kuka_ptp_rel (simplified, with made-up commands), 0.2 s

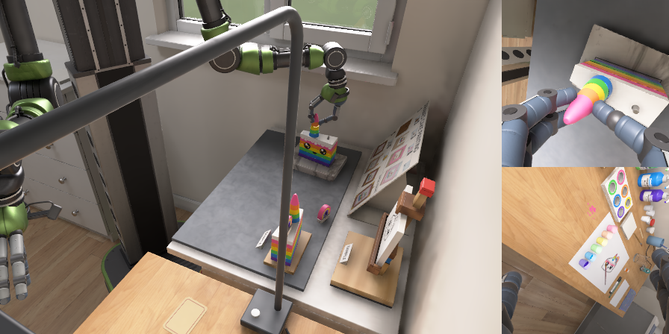R joints 17 6 101 -8 -106 -12, 565 -385 296, 62 -19 -76, 77 -1 64, 126, tips 0 -75 146, 12 74 147, -12 74 147. L joints 58 8 86 5 -78 164, 295 571 201, -29 -27 -92, 68 62 -40, 14, tips 0 15 144, 12 -17 146, -12 -15 146. Torso joints 823. Base. Camera 1114 -273 835, -67 45 -59, 56 83 0

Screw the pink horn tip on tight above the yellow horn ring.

L: PTP_REL {A1 -0.92, A2 -0.33, A3 0.38, A4 2.72, A5 -1.27, A6 -11.26}
L: GRIP(0.0)
L: SET_thumb({thumb_x 0.0, thumb_y 1.2, thumb_z 0.8})
